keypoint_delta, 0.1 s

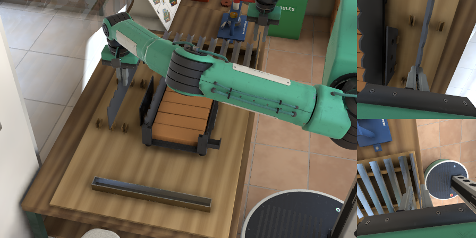R 310 1001 1426, 0 100 0, 98 0 -20, 20. L -158 1006 1180, 0 100 0, -98 1 21, 4. Base. Camera 1121, 1 71 71, 100 -2 0

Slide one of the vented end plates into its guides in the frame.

R501500500499500500499500500 L532457493505501500496501502 B500500500
